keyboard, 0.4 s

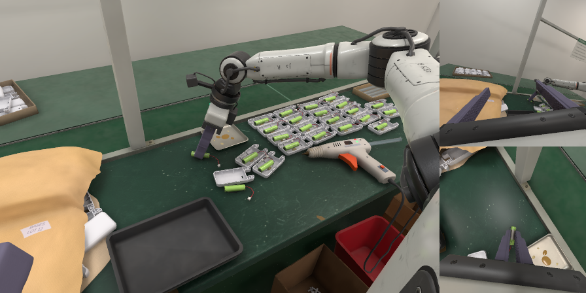R -43 499 615, -33 94 3, 16 2 99, 14. L -192 206 82, -21 7 98, 88 -42 22, 128. Camera 520, 1 62 79, 100 -2 0

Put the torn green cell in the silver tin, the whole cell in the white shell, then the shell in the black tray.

R> d11 r44 w15 q4 x5
